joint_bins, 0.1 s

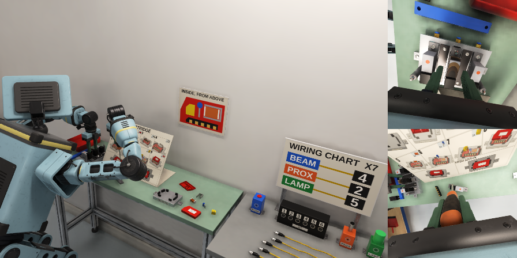R joints 148 71 -70 124 -62 102 -120, 380 -293 250, 26 21 -94, 6 -98 -20, 29. L joints 132 18 -89 98 99 -93 -9, 478 29 74, 0 0 -100, 100 2 0, 40. Torso joints 336. Base. Camera -690 -1332 979, 80 44 -40, 51 -86 6

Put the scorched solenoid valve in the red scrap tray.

128 128 128 128 128 128 128 0 126 128 127 128 126 130 128 92 128 128 128 128
